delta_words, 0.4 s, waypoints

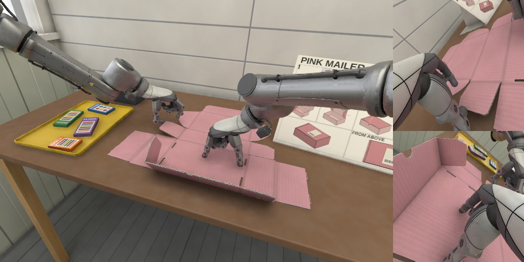R 83 395 493, -1 100 1, -92 -1 40, 64, tips 9 -6 134, 16 101 137, 7 48 68, -11 46 61. L -82 377 685, 19 98 8, -91 21 -36, 27, tips 15 -20 123, 17 -80 124, 7 -47 80, -11 -43 71. Base. Camera 411, 2 52 85, 100 -3 0

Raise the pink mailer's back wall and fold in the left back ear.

R right 2 down 13 near 3 tipleft 1 close 15t500513502i501495501m500501501r500500501 L right 20 up 27 near 7 cw 3 close 2t501497499i500500500m500499500r500500500 B500500500
